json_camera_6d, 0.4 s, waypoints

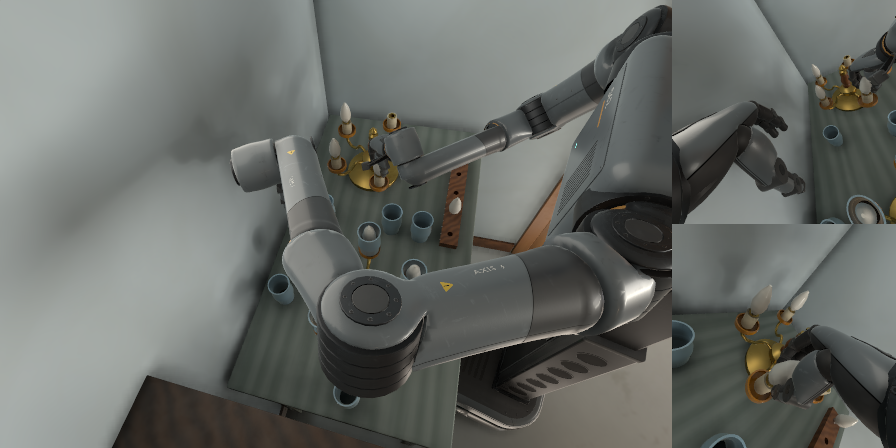R 124 -161 1072, 9 50 86, -27 -82 50, 27, tips 15 24 123, 26 69 125, 6 66 123, -14 43 57. L -113 -84 826, 9 51 86, 19 84 -51, 76, tips 16 0 124, 28 -93 125, 6 -93 125, -13 -40 67. Base. Camera 1018, -8 -51 -86
{"right": {"position": [0.124, -0.161, 1.072], "rotation": [-0.958, 0.280, -0.060, -0.272, -0.821, 0.503], "gripper": 0.027, "thumb": [0.015, 0.024, 0.123], "index": [0.026, 0.069, 0.125], "middle": [0.006, 0.066, 0.123], "ring": [-0.014, 0.043, 0.057]}, "left": {"position": [-0.113, -0.084, 0.826], "rotation": [0.978, -0.209, 0.024, 0.191, 0.836, -0.515], "gripper": 0.076, "thumb": [0.016, 0.000, 0.124], "index": [0.028, -0.093, 0.125], "middle": [0.006, -0.093, 0.125], "ring": [-0.013, -0.040, 0.067]}, "base": [0.000, 0.000, 0.000]}

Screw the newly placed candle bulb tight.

{"right": {"position": [0.122, -0.161, 1.072], "rotation": [-0.742, 0.608, -0.282, -0.665, -0.614, 0.425], "gripper": 0.037, "thumb": [0.015, 0.018, 0.123], "index": [0.026, 0.075, 0.125], "middle": [0.006, 0.073, 0.123], "ring": [-0.014, 0.043, 0.057]}, "left": {"position": [-0.113, -0.084, 0.826], "rotation": [0.978, -0.209, 0.024, 0.191, 0.836, -0.515], "gripper": 0.076, "thumb": [0.016, 0.000, 0.124], "index": [0.028, -0.092, 0.125], "middle": [0.006, -0.093, 0.125], "ring": [-0.013, -0.040, 0.066]}, "base": [0.000, 0.000, 0.001]}
